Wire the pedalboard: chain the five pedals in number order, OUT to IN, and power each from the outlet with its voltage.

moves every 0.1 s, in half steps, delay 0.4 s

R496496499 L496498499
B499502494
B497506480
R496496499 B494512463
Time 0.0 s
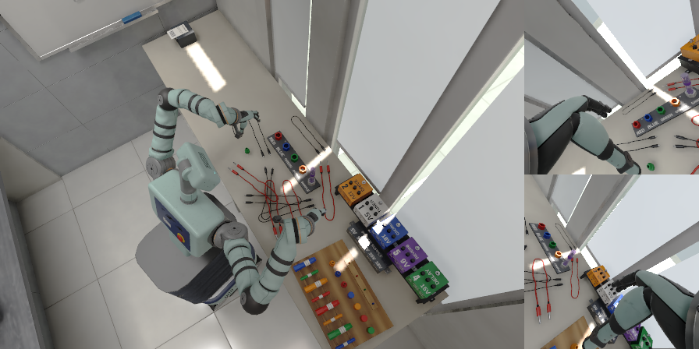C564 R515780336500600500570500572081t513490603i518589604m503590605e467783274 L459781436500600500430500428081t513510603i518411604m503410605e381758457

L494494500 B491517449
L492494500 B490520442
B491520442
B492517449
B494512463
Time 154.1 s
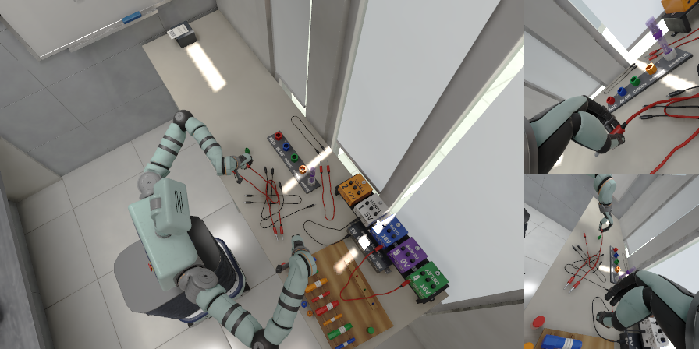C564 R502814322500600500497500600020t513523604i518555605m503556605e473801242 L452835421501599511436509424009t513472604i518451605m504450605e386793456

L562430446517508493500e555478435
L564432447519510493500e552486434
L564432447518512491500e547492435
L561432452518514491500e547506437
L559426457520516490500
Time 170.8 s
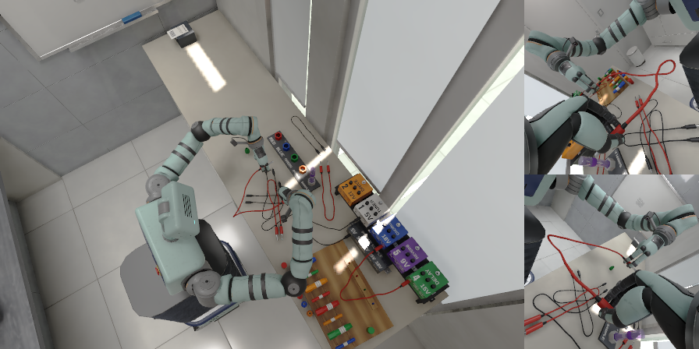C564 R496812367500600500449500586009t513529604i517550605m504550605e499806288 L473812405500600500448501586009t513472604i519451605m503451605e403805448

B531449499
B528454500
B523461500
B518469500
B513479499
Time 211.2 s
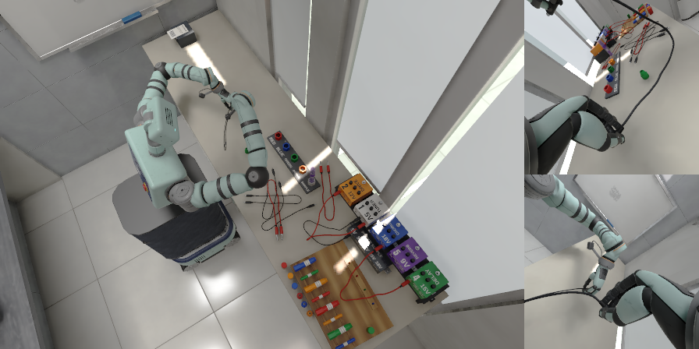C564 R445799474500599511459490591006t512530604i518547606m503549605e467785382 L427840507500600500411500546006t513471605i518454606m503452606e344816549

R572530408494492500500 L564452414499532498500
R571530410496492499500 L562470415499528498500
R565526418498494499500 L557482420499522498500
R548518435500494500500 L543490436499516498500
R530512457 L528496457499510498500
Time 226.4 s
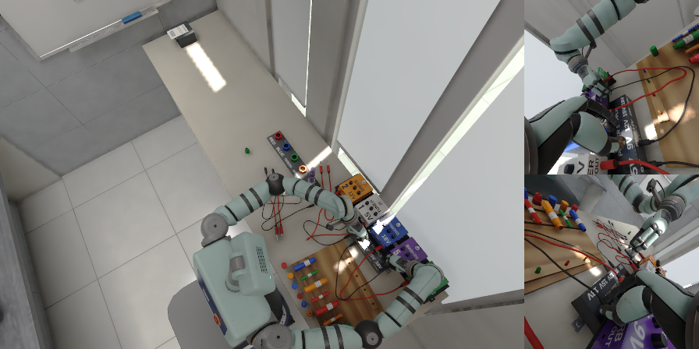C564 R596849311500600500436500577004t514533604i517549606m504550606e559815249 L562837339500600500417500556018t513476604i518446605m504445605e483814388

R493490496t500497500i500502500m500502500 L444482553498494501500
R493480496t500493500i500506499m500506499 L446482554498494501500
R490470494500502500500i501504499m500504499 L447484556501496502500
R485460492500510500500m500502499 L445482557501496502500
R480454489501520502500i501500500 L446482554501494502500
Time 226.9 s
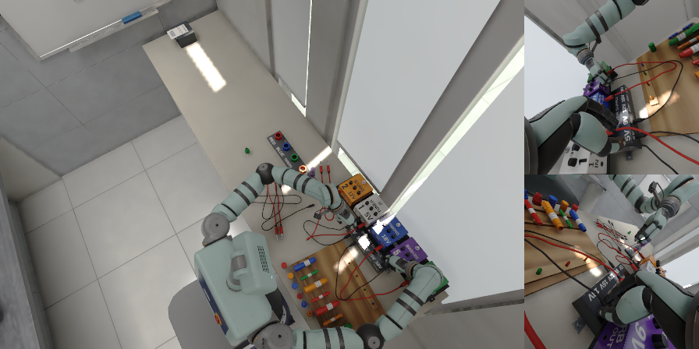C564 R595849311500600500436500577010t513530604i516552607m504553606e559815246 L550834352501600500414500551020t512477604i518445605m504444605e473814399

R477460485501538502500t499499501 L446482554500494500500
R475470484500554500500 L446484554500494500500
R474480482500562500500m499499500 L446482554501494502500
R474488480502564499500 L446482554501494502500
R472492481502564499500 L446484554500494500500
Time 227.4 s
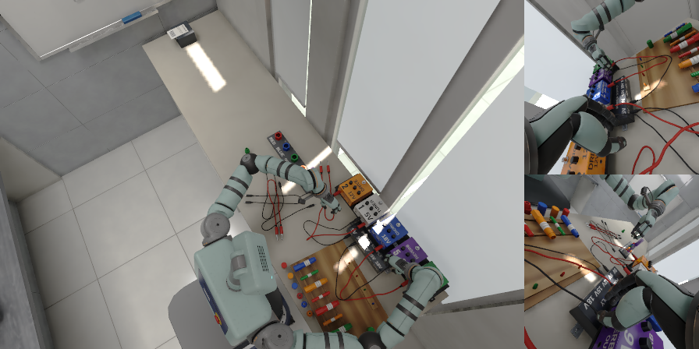C564 R592840308499600500446500584020t513524604i518556606m504556605e559812240 L536830367500600500412500547020t512477604i518444605m504444605e456811410

R472494483501566502500 L446484554500494500500
R474498482501566502500 L446484554501494502500
R474500482500564500500 L449482556501494502500
R474502482500564500500 L449482556500494500500
R474502482501566502500 L446484554500494500500
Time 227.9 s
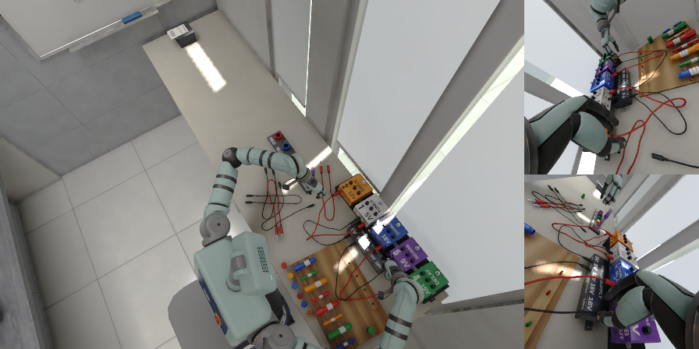C564 R586837304501600500503500600020t513523605i518556606m503556605e555809218 L521826382501600500409501542020t512477604i518444605m504444605e438808416

R474504482501566502500 L446484554501494502500
R474504482500566500500 L448484554501494502500
R477506484500564500500 L450484551
R479506485500558500500 L454484546500496500500
R482504486500544500500 L464488535500496500500
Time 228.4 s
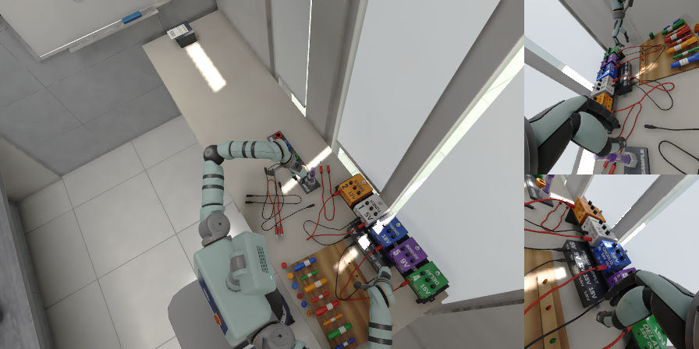C564 R579838299500600500560500580020t513523605i518556606m503556605e550801207 L507822397501600500407501536020t512477604i518444605m504444605e419803417

R487500491500530500500 L473490524
R494498493500516500500 L487494512501498502500
hold
hold
hold
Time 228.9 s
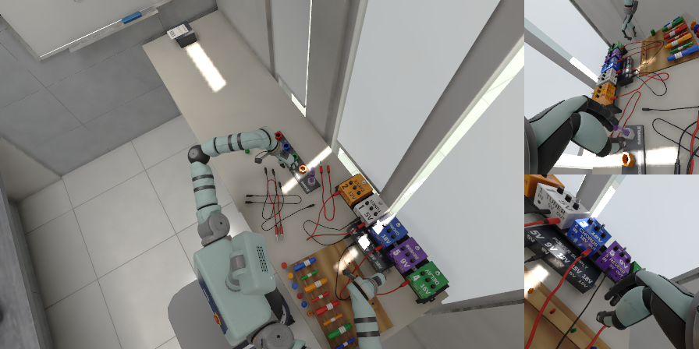C564 R573840295501600500592499540020t513523605i518556606m503556605e551798209 L495819409501600499406501533020t512477604i518444605m504444605e405797414

hold
hold
L497496497
hold
R498498499 L499498496
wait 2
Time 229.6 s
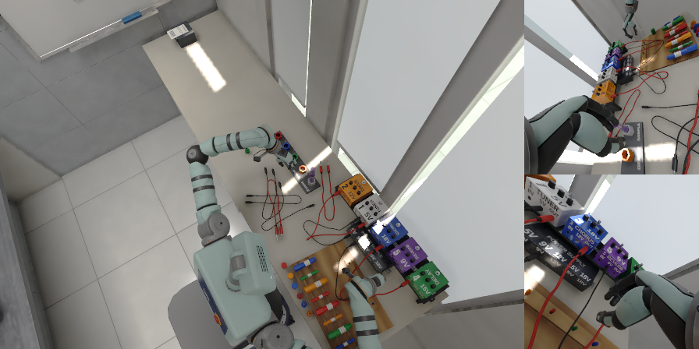C564 R573840295501600500593499536020t513523605i518556606m503556605e551797210 L494819410500600500405500532020t512477604i518444605m504444605e404796414

L498496499
B499502500
B497508500
B493516500
B489525500
B486534500
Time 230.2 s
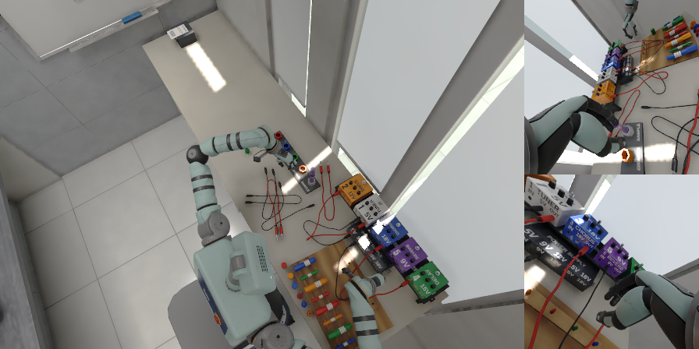C564 R573840295501600500593499536020t513523605i518556606m503556605e551797210 L494819410500600500405500532020t512477604i518444605m504444605e404796414

B483541500
B480547500
B478552500
B477557500
B475560500
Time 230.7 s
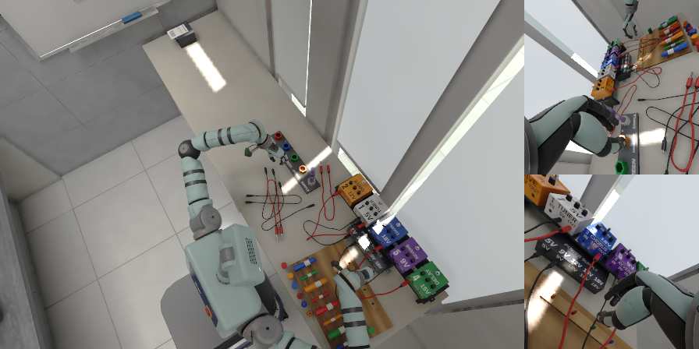C564 R562840302501600500593499536020t513523605i518556606m503556605e542797217 L483819418500600500405500532020t512477604i518444605m504444605e394796420

B474562500
B474563500
B474562500
B475560500
B476557500
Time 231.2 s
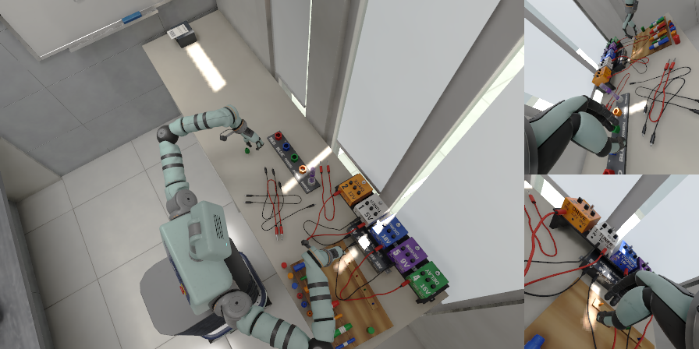C564 R535840322501600500593499536020t513523605i518556606m503556605e516797236 L457819438500600500405500532020t512477604i518444605m504444605e369796439

B478553500
B480548500
B482542500
B485535500
B489527500
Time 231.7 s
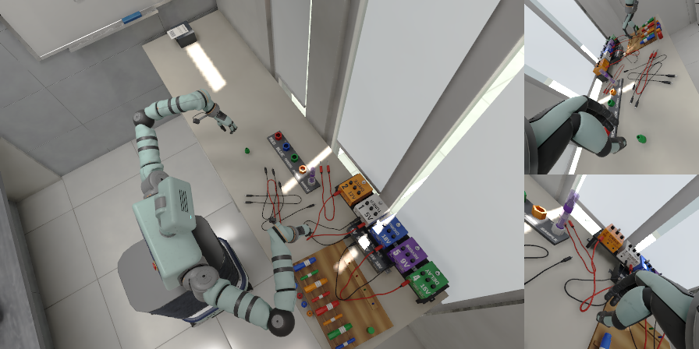C564 R506840344501600500593499536020t513523605i518556606m503556605e487797258 L427819460500600499405500532020t512477604i518444605m504444605e340796461

B493518500
B496509500
hold
hold
hold
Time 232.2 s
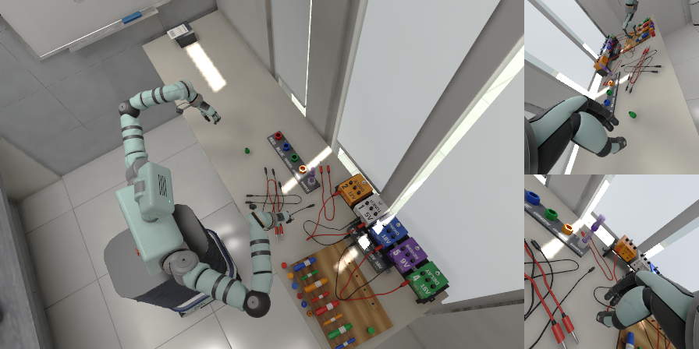C564 R489840357501600500593499536020t513523605i518556606m503556605e468797271 L410819472500600499405500532020t512477604i518444605m504444605e321796475

hold
hold
R489510499500508500500
R480526495500518500500
R471540493500528500500
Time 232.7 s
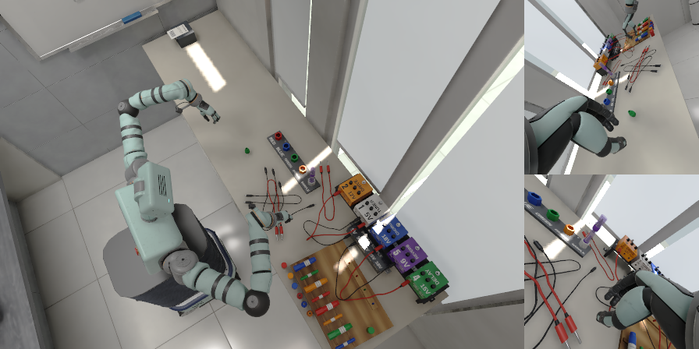C564 R488840357501600500593499536020t513523605i518556606m503556605e466797273 L410819472500600500405500532020t512477604i518444605m504444605e319796476

R467550493500534500500
R473552491500530500500
R483548490501524502500
R497538488501514502500
R508526490
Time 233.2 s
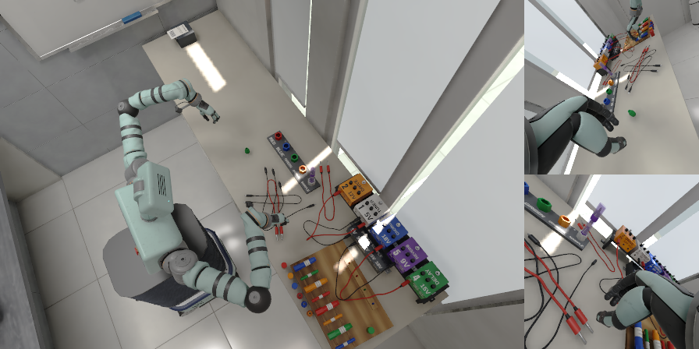C564 R483847356501600500598499521020t513523605i518556606m503556605e467798275 L409819473500600500405500532020t512477604i518444605m504444605e319796476

R506512492
R501502496
hold
hold
R494518508
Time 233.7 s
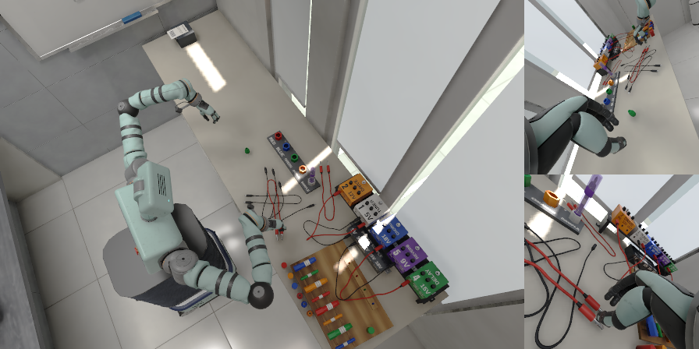C564 R482858354500600500600500506020t513523605i518556606m503555605e469803279 L409819473500600500405500532020t512477604i518444605m504444605e319796476

R490540517
R493550512
R497550503500502500500
R498536499
R498516499t500504499i500496499m500497500
R498510499t500507500i500494500m500497501
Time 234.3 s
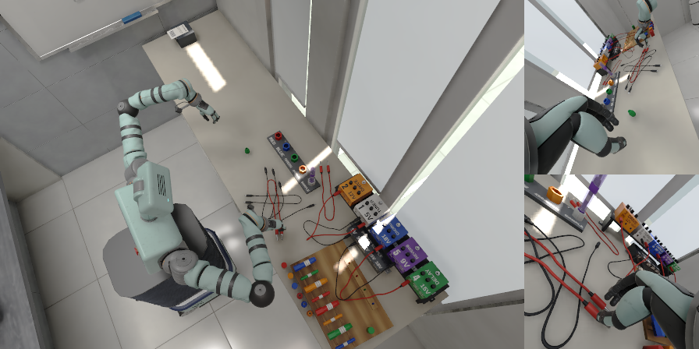C564 R481863356500600500600500506020t513523605i518556606m503555605e470806281 L409819473500600500405500532020t512477604i518444605m504444605e319796476

R499510498
Rt500505500i500495500m500498501
Rt500500499i500493499m500504501
Rt501509497i500495498m501501500
Rt502516495i499493497m501500500
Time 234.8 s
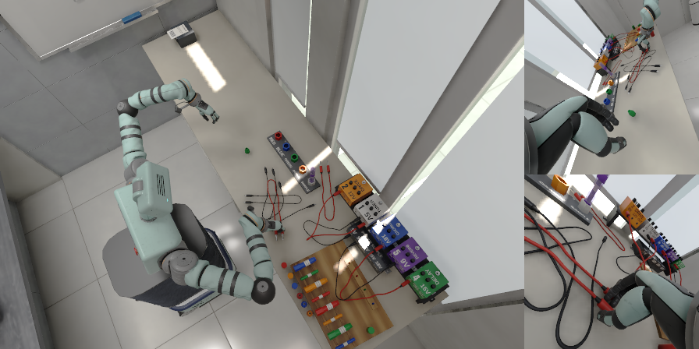C564 R480871357501600500600499505013t513526605i518553605m503551604e471811283 L409819473500600500405500532020t512477604i518444605m504444605e319796476

Rt502522492i499490496m501498500
Rm500498500
hold
Rt502519493i499489496
hold
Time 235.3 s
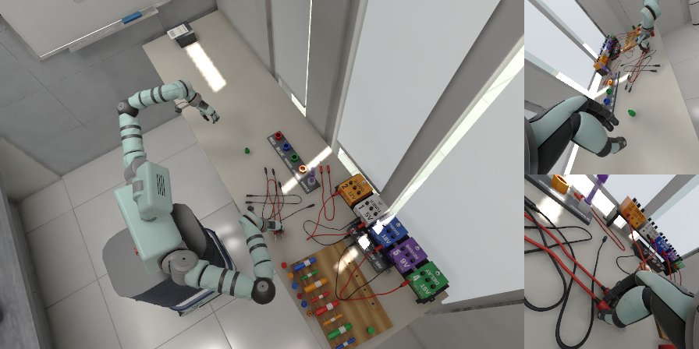C564 R480871357501600500600499505008t513527605i518549605m503548603e471811283 L409819473500600500405500532020t512477604i518444605m504444605e319796476

hold
R497502497
R494498493t502515495i500492497m500498500
R494498493t500505499i500497499m500499500
R492500494t500499500i500500499m500500499
R493502496500500500500t500498500i500501500m500501499
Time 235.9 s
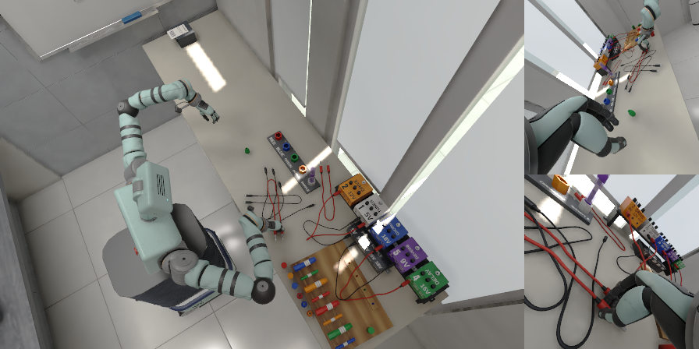C564 R480871357501600500600499505007t512529605i517549605m503548604e471811283 L409819473500600500405500532020t512477604i518444605m504444605e319796476

Rt500498500i500501500m500502500
R498504499t500498500i500502500m500502500
R498502499t500505499i501497499m500502501
Rt501512497i500493498m500499501
Rt502517494i500488496m501497499
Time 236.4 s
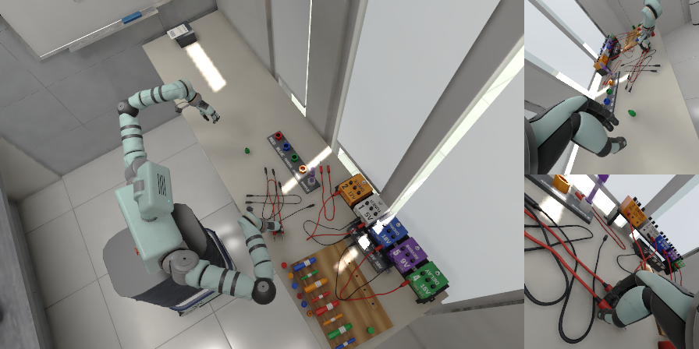C564 R479871356500600500600500505012t513527605i517551606m503550603e471811283 L409819473500600500405500532020t512477604i518444605m504444605e319796476

Rt502518493i499488495m501495498
Rt502517494
R498500499
Ri500488496
hold
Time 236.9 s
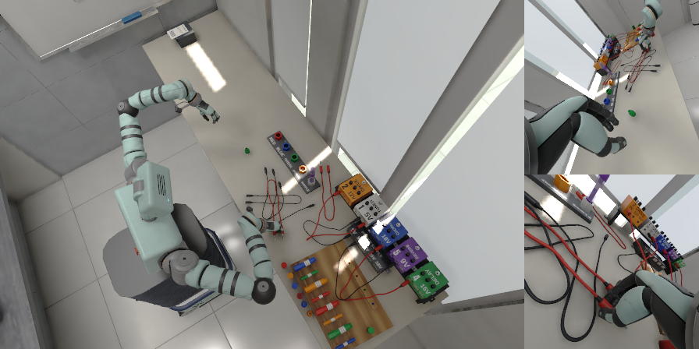C564 R479871356500600500600500505009t513529604i518551605m504552604e471811283 L409819473500600500405500532020t512477604i518444605m504444605e319796476

hold
R499470502500498500500
R498438507
R498414515499496498500
R497404528499494496500
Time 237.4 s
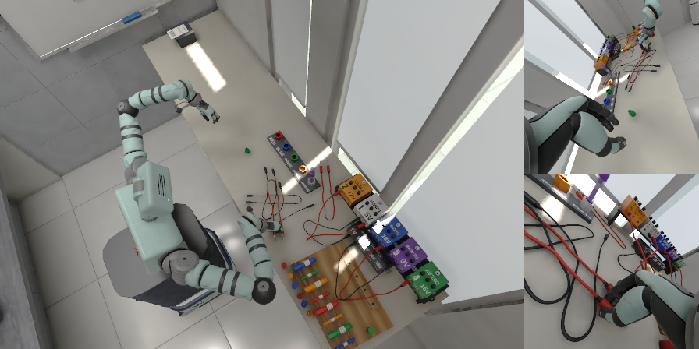C564 R479871356500600500600500505009t512530604i518551605m504552604e471811283 L409819473500600500405500532020t512477604i518444605m504444605e319796476

R495396543497494490500
R494390555494492487500
R493386564494492485500
R491384567495490483500
R492384562497488480500
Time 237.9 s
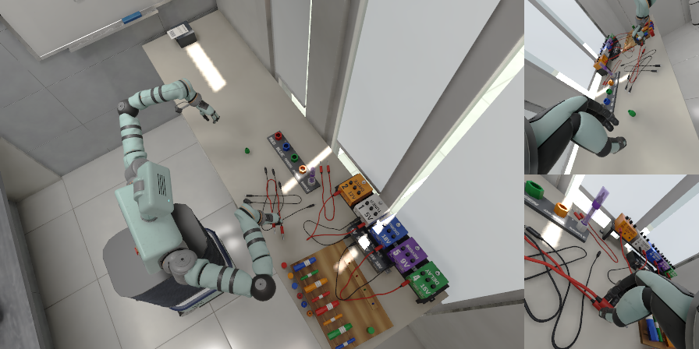C564 R479852361503600499600497509009t512530604i518550605m504552604e471802285 L409819473500600500405500532020t512477604i518444605m504444605e319796476

R491386558497490480500
R489386551497490476500
R488386547498488471500e477456552
R486386545499488467500e477462546
R485386544499488465500e477468546
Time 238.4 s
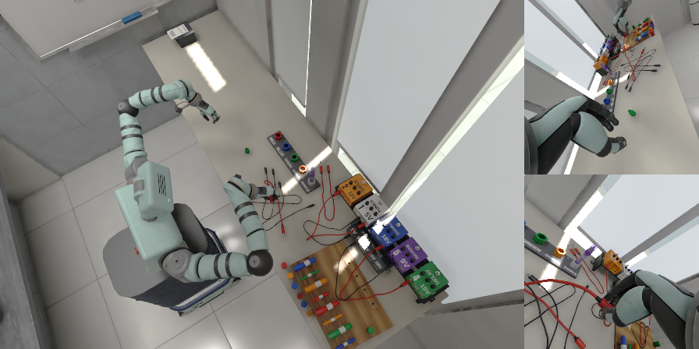C564 R477821379519598495597482518009t512530604i518550605m504552604e470785303 L409819473500600500405500532020t512477604i518444605m504444605e319796476

R486386541498486463500e478474541
R487392537500484463500t504516494e486488533
R491400527501480465500
R495408520500476469500
R501416510501462473500
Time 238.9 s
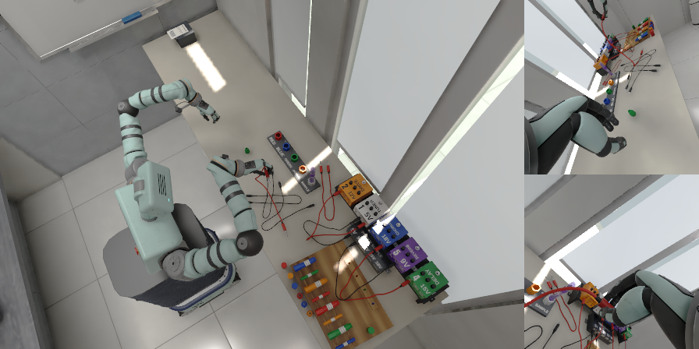C564 R475790392546588496585457529009t512530604i518550605m504552604e463771317 L409819473500600500405500532020t512477604i518444605m504444605e319796476

R505422503502444477500
R508426498503424481500
R509430493503410481500
R511438493507408481500
R512450497508414485500
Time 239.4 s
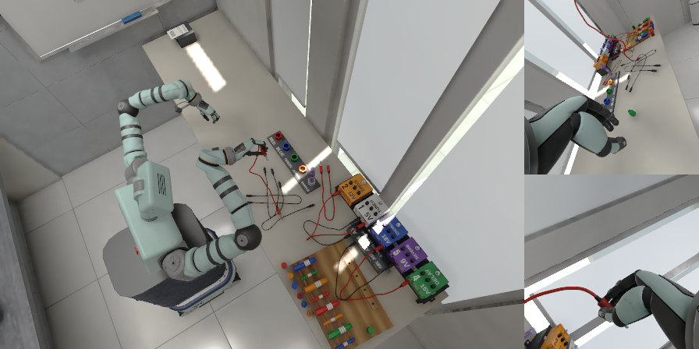C564 R474764400568572512559436549009t513529604i518550605m504551604e462771321 L409819473500600500405500532020t512477604i518444605m504444605e319796476

R513462501509428489500
R513472503510440491500
R516480504509448493500
R518482505507454496500
R517484508507458496500
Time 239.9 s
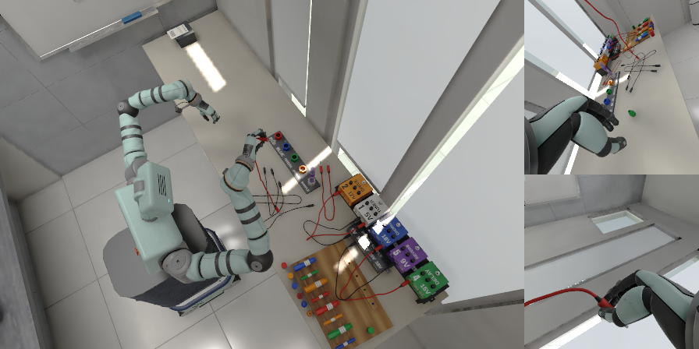C564 R475747402548562563499429571009t513529604i518550605m504551604e470785307 L409819473500600500405500532020t512477604i518444605m504444605e318796476

R513486509505460496500
R507486509503466497500
R499484511504472499500
R483484521502476499500
R466482534500480500500
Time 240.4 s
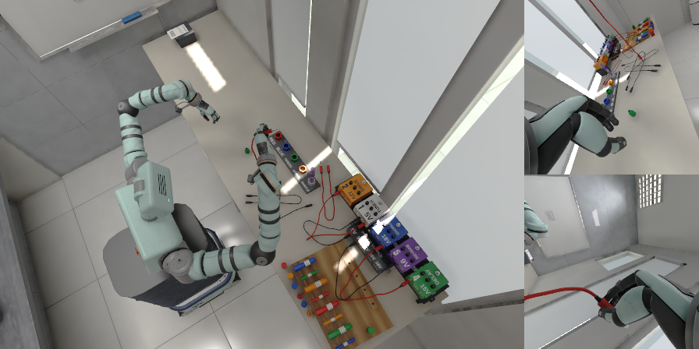C564 R479743405516555582465426557009t513529604i518550605m504551604e472793313 L409819473500600500405500532020t512477604i518444605m504444605e318796476

R448482552500484500500
R437482565502486499500
R439484564502488499500
R449490556500488500500
R464498543500488500500
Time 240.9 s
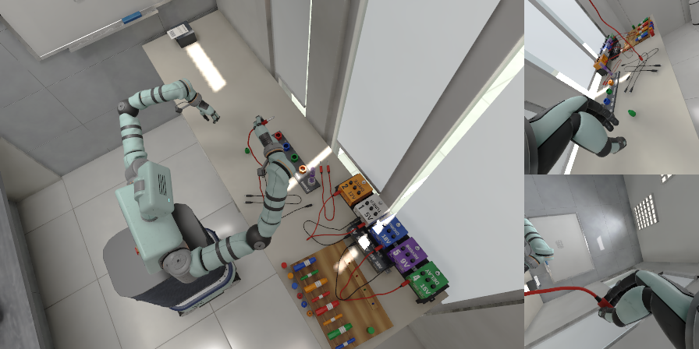C564 R474739412496554584452425546009t513529604i518550605m504551604e468789326 L409819473500600500405500532020t512477604i518444605m504444605e318796476

R477506531498490499500
R486516525496492499500
R489524520496494499500
R492532515494494500500
R494536508491494498500
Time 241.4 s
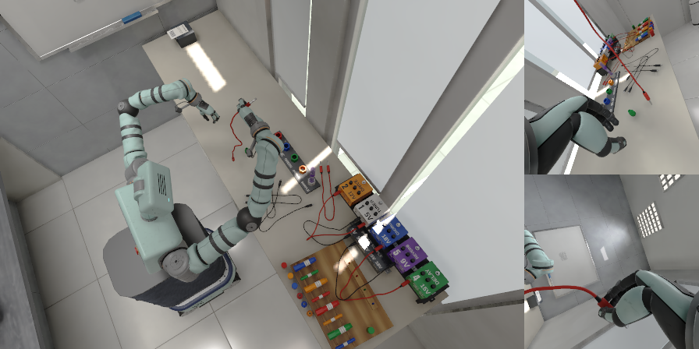C564 R461737429486554583446426540009t513529604i518550605m504551604e460784341 L409819473500600500405500532020t512477604i518444605m504444605e319796476

R491540498485496498500
R489548491479498498500
R486558485470500496500e512510484
R485566481463502494500
R486570481459504495500
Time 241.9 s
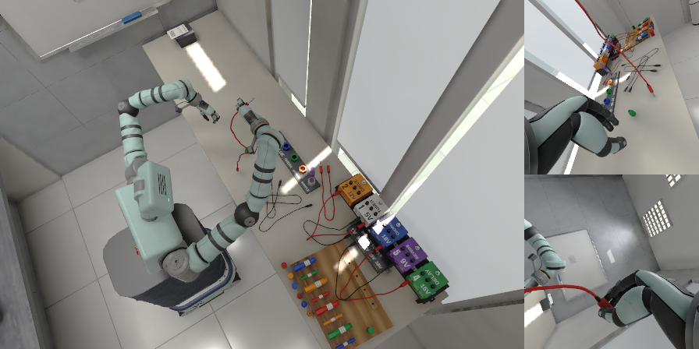C564 R458746434481560578443429541009t513529604i518550605m504551604e458785345 L409819473500600500405500532020t512477604i518444605m504444605e319796476

R491572482459504495500
R501574481461506492500
R510574476465506493500
R516574469465506493500
R522576459465508493500
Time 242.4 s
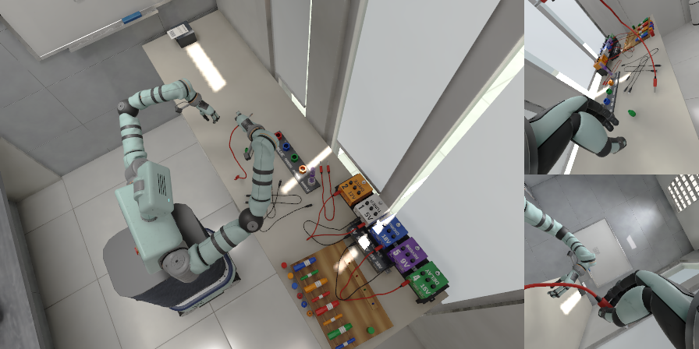C564 R455765430486582555441449562009t513529604i518550605m504551604e461789341 L409819473500600500405500532020t512477604i518444605m504444605e318796476

R528578451467508493500
R535582445467508494500
R537584440465510495500
R538580442467510494500
R525548462481506497500
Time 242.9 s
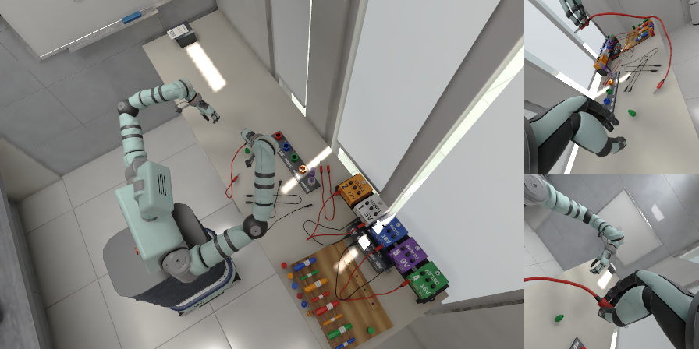C564 R460788421495597525443477579009t513529604i518550605m504551604e465792337 L409819473500600500405500532020t512477604i518444605m504444605e319796476

hold
R499498496498500499500
hold
hold
hold
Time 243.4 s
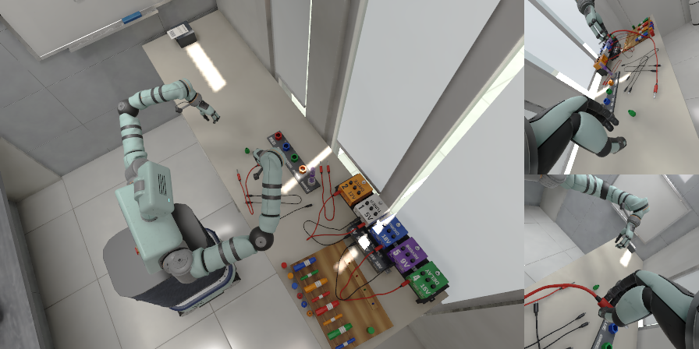C564 R469807408500600501449499586009t513529604i518550605m504551604e470798327 L409819473500600500405500532020t512477604i518444605m504444605e318796476

R499496496 L502498493
L508510475500492500500
L516524454500484500500
L528538430500478500500
L536550413500474500500
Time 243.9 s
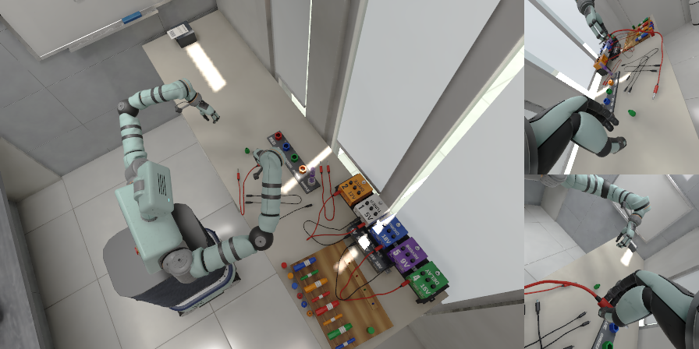C564 R469807408500600500449500586009t513529604i518550605m504551604e470798327 L409819473500600500405500532020t512477604i518444605m504444605e318796476

L541556408502474499500
L541556408501472498500
L541556408499472498500
L541556408500472500500
L542558410500472500500
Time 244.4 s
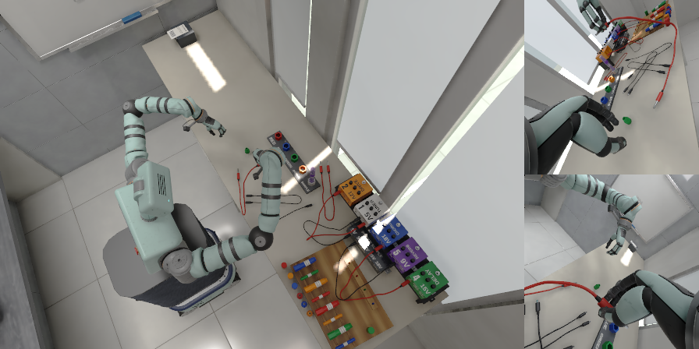C564 R468806408500600500449500586009t513529604i518550605m504551604e470798327 L417830457499600500401499514020t512477604i518444605m504444605e323799478

L543558414499472498500
L538558427499476498500
L533554447499482498500
L523542477499490498500
L513528501
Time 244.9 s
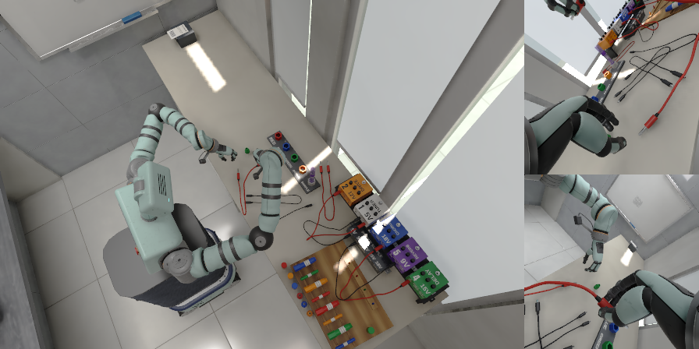C564 R469806408500600500449500586009t513529604i518550605m504551604e470798327 L429846432499600501401499488020t512477604i518444605m504444605e348810480

L504514505
hold
hold
hold
L496516495498510501500
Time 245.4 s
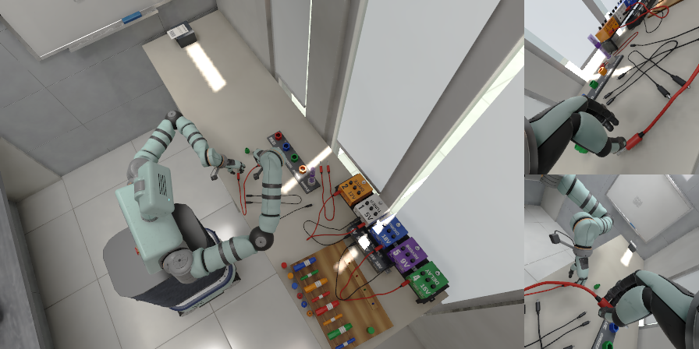C564 R469806408500600500449500586009t513529604i518550605m504551604e470798327 L436859424500600500403500477020t512477604i518444605m504444605e364820475

L495536491498520501500
L496546493500516500500
L497548497
L498536499
L498518499500500500500t500498500i500502500m500503500
L498506499t500496500i500504500m500505500
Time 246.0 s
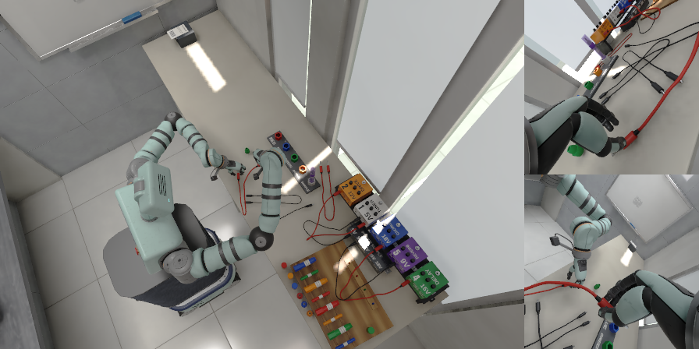C564 R469806408500600500449500586009t513529604i518550605m504551604e470798327 L436863424500600500401500484020t512477604i518444605m504444605e362824475

Lm500505500
Lt500496500i500504500m500505500
L499500498t500496500i500504500m500505500
Lt500501500i500504500m499500500
Li500505500m500499500
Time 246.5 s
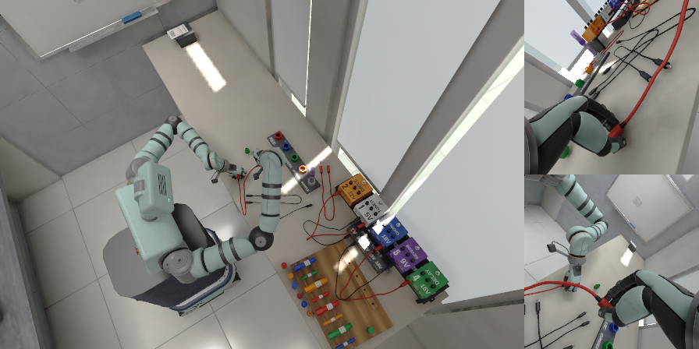C564 R469806408500600500449500586009t513529604i518550605m504551604e470798327 L435871423500600500401500487016t512475604i518446605m504447605e361829475

Lt501496499i500501499m500502499
L498500499t501489497i499504498m500505498
Lt502482495i499508497m500506498
Lt502481494i499510497m500506498
Li499510496
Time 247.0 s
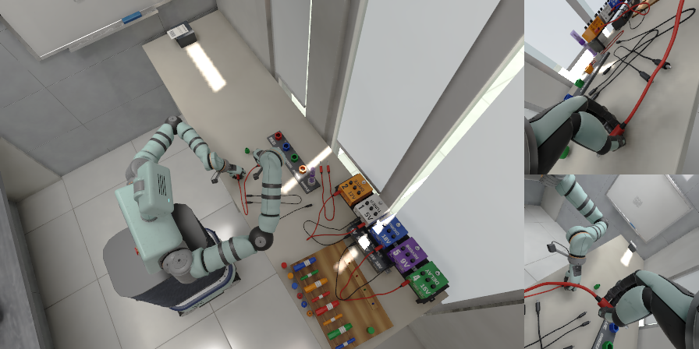C564 R469806408500600500449500586009t513529604i518550605m504551604e470798327 L436871423500600500401500487012t512475604i518451606m503450605e361829475

hold
Rt502516494i499487495 L498494499
R504496491 L498470499i500510496
R507496479 L500438500500502500500
R510498468 L501406498500508500500
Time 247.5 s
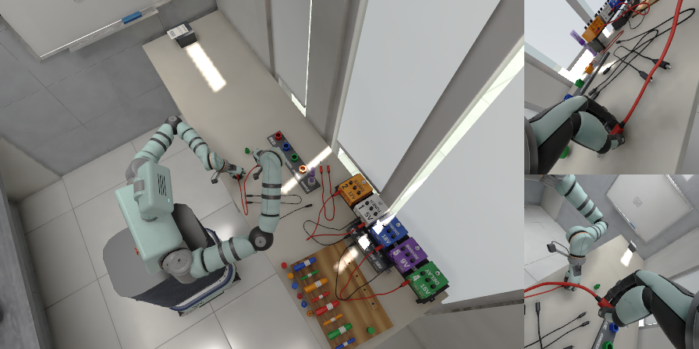C564 R468806408500600500449500586009t513529604i518550605m504551604e470798327 L435871423500600500401500487008t512472604i517452605m503451605e361829475

R512500459 L505386495500516500500
R510504454 L511382493500532500500
R506506453 L517386493500546500500e512456497
R504508453 L521392494500554500500e519472493
R504506453 L525400493500558500500
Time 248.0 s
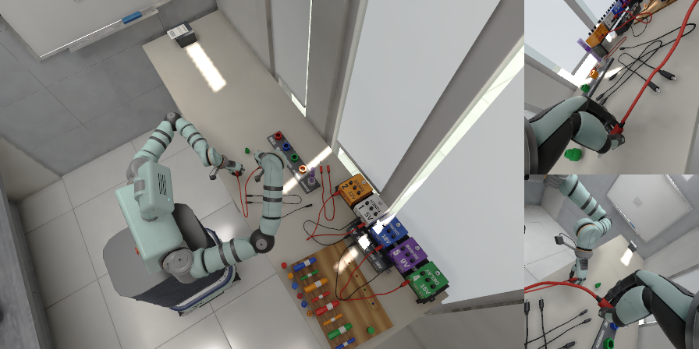C564 R470806404501600500449500586009t513529604i518550605m504551604e471798324 L436860424500600500401500490008t512472604i517452605m503451605e362821476

R502506456 L528408490500562500500
R502508456 L532416489500564500500
R502506460 L534428489500562500500t501483494m501507497
R501506466 L532442487500558500500
R499504475 L526460489499544498500
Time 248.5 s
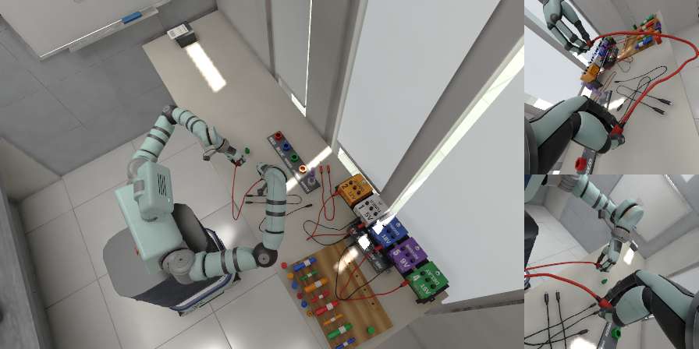C564 R473809392501600501449500586009t513529604i518550605m504551604e473801312 L441830422499600500405499532008t512472604i517452605m503451605e366808475

R498500484 L517476493499530498500
R496498493 L506486498500516500500
hold
hold
L498498499
